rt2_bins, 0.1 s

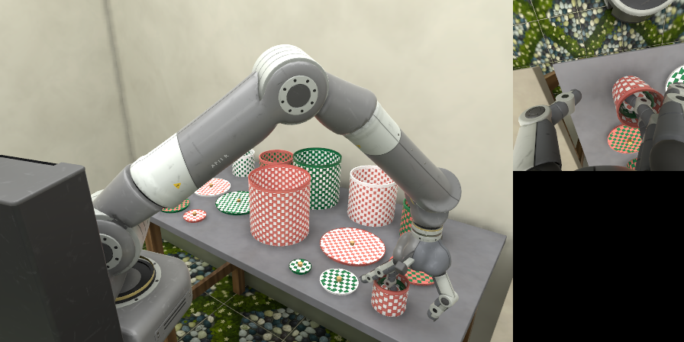R 402 -519 75, -1 -2 -100, 50 87 -3, 77, tips 0 -43 176, 30 120 161, 0 58 179, -30 85 180. Base. Camera -372 -455 718, 84 35 -41, 37 -93 -3

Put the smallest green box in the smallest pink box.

0 128 128 128 128 128 128 151 128 128 128 128 126 130 128 134 128 128 123 130 128 128 128
